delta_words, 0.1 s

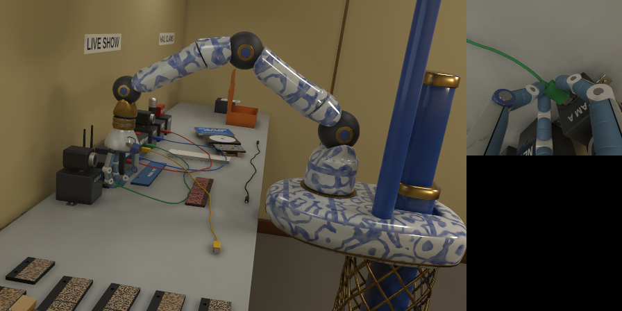R -265 446 1203, -3 100 -5, -100 -3 -5, 13, tips 0 -8 147, 22 12 147, -9 5 147. Base. Camera 508, 3 27 96, 99 -12 0

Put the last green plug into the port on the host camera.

R left 4 down 12 near 2 tipnear 1 tipright 2 close 13t500503499i488494495m509499496 B500500500
